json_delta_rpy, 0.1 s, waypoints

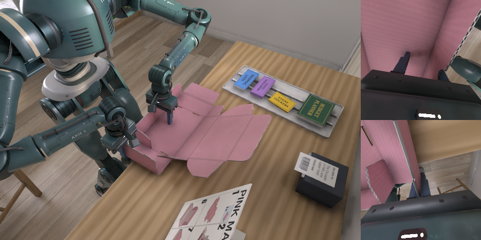R 338 -189 29, 0 -1 -100, -1 -100 1, 2. L 354 23 15, 0 0 -100, -100 1 0, 53. Base. Camera 753 -505 744, -34 57 -75, 85 52 0

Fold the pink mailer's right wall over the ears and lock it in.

{"right": {"position": {"x": 1.2, "y": -0.4, "z": -0.1}, "rotation": {"roll": -0.1, "pitch": 0.0, "yaw": 0.1}, "grip": 0.00}, "left": {"position": {"x": -0.6, "y": 0.3, "z": -9.5}, "rotation": {"roll": 0.2, "pitch": 1.6, "yaw": -0.1}}, "base": {"forward": -0.3, "left": 0.0, "turn_left": 0.0}}
